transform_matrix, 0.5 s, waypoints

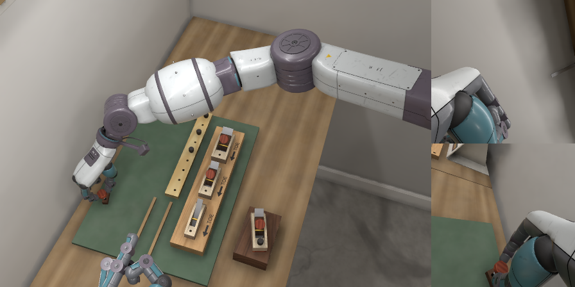R 879 5 64, 0 0 -100, 49 87 0, 9, tips 23 39 153, 24 79 155, 9 56 79. L 602 223 431, 34 -92 18, -94 -34 0, 0, tips 29 -54 100, 26 -60 154, 8 -54 93. Base. Camera 369 444 1130, 22 -54 -81, -92 -38 1
right matrix: -0.874 0.486 0.001 0.879 0.486 0.874 -0.001 0.005 -0.002 0.000 -1.000 0.064; gripper: 0.009; thumb: 0.023 0.039 0.153; index: 0.024 0.079 0.155; middle: 0.009 0.056 0.079
left matrix: -0.067 -0.939 0.338 0.602 0.169 -0.345 -0.923 0.223 0.983 -0.004 0.182 0.431; gripper: 0.000; thumb: 0.029 -0.054 0.100; index: 0.026 -0.060 0.154; middle: 0.008 -0.054 0.093
base: 0.000 0.000 0.000

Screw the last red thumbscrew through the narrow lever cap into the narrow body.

right matrix: -0.872 0.490 -0.003 0.879 0.490 0.872 0.004 0.004 0.005 0.002 -1.000 0.053; gripper: 0.000; thumb: 0.023 0.052 0.149; index: 0.025 0.067 0.151; middle: 0.009 0.055 0.079
left matrix: -0.067 -0.939 0.338 0.602 0.169 -0.345 -0.923 0.223 0.983 -0.004 0.182 0.430; thumb: 0.029 -0.055 0.100; middle: 0.008 -0.055 0.093
